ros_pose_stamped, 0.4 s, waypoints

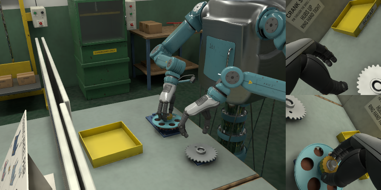R 395 22 76, 0 0 -100, 83 56 0, 35, tips 16 22 124, 21 73 125, 4 71 124. L 424 284 143, 0 0 -100, -97 26 0, 52, tips 15 -13 124, 21 -80 126, 4 -81 125. Base. Camera 880 951 624, -34 -85 -39, -92 39 -3
right_pose: {position: {x: 0.3945, y: 0.0218, z: 0.0759}, orientation: {x: 0.471, y: 0.882, z: -0.001, w: 0.002}}
right_gripper: {position: 0.0354}
right_thumb: {thumb_x: 0.0157, thumb_y: 0.0218, thumb_z: 0.1242}
right_index: {index_x: 0.0206, index_y: 0.0730, index_z: 0.1252}
right_middle: {middle_x: 0.0040, middle_y: 0.0713, middle_z: 0.1245}
left_pose: {position: {x: 0.4243, y: 0.2835, z: 0.1434}, orientation: {x: 0.607, y: -0.794, z: 0.000, w: 0.000}}
left_gripper: {position: 0.0524}
left_thumb: {thumb_x: 0.0154, thumb_y: -0.0131, thumb_z: 0.1244}
left_index: {index_x: 0.0210, index_y: -0.0804, index_z: 0.1256}
left_middle: {middle_x: 0.0042, middle_y: -0.0805, middle_z: 0.1254}
base: {forward: 0.0000, left: 0.0000, turn_left: 0.000}

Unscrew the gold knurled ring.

right_pose: {position: {x: 0.3938, y: 0.0211, z: 0.0737}, orientation: {x: 0.072, y: 0.997, z: -0.002, w: -0.001}}
right_gripper: {position: 0.0207}
right_thumb: {thumb_x: 0.0157, thumb_y: 0.0399, thumb_z: 0.1191}
right_index: {index_x: 0.0206, index_y: 0.0602, index_z: 0.1223}
right_middle: {middle_x: 0.0043, middle_y: 0.0680, middle_z: 0.1235}
left_pose: {position: {x: 0.4241, y: 0.2837, z: 0.1427}, orientation: {x: 0.607, y: -0.794, z: 0.000, w: 0.000}}
left_gripper: {position: 0.0528}
left_thumb: {thumb_x: 0.0154, thumb_y: -0.0129, thumb_z: 0.1244}
left_index: {index_x: 0.0210, index_y: -0.0811, index_z: 0.1256}
left_middle: {middle_x: 0.0042, middle_y: -0.0810, middle_z: 0.1253}
